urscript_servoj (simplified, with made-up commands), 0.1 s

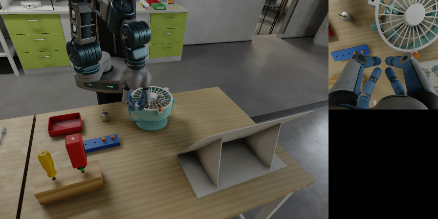R joints -4 -47 7 107 0 66 -6, 442 281 190, 0 0 -100, 54 84 0, 21, tips 0 -20 157, 20 0 157, 0 20 157, -20 0 158. Torso joints 569. Base. Camera 1037 393 654, -78 -1 -62, -7 99 8
servoj([-0.0767, -0.8148, 0.1267, 1.8674, -0.0010, 1.1466, -0.1116])
rq_move(221)
set_thumb([0.000, -0.020, 0.157])
set_index([0.020, 0.000, 0.157])
set_middle([0.000, 0.020, 0.157])
set_ring([-0.020, 0.000, 0.158])
set_torso([0.569])
set_base([0.000, 0.000, 0.0000])

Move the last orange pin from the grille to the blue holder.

servoj([-0.1875, -0.7967, 0.1697, 1.7869, 0.0003, 1.1836, 0.0584])
rq_move(222)
set_base([0.000, 0.000, -0.0002])
